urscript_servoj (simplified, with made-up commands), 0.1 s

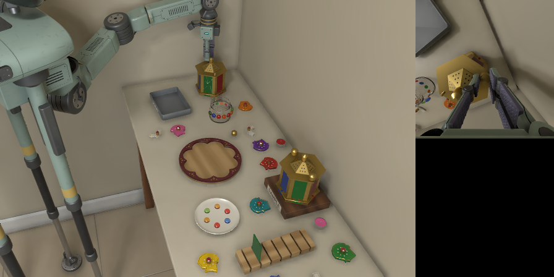R joints -29 101 85 57 84 100 -154, 880 -6 916, 1 0 -100, 82 57 0, 19. Torso joints 605. Base. Camera -213 -1068 1775, 54 52 -66, 70 -71 2
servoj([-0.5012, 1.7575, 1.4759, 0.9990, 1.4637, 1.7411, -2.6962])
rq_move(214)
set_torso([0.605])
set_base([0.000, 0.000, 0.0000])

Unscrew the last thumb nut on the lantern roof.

servoj([-0.5024, 1.7594, 1.4766, 0.9999, 1.4629, 1.7472, -2.6948])
rq_move(236)
set_base([0.000, 0.000, 0.0002])
